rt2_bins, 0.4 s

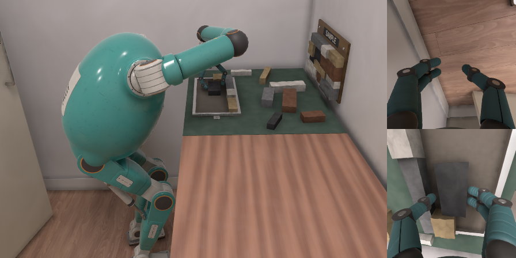R 408 117 836, 15 -4 -99, -96 25 -16, 61, tips 0 -39 145, 12 39 147, -12 38 146. L -118 397 248, -3 7 -100, -48 -88 -5, 40, tips 0 29 146, 12 -28 147, -12 -28 147. Base. Camera -22 -1413 1484, 18 86 -49, 97 -23 -3

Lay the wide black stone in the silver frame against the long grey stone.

0 138 126 131 123 103 128 131 128 128 128 128 128 128 128 128 128 128 128 128 128 128 128 174 128 128 128 128 128 128 128 128 128 128 128 128
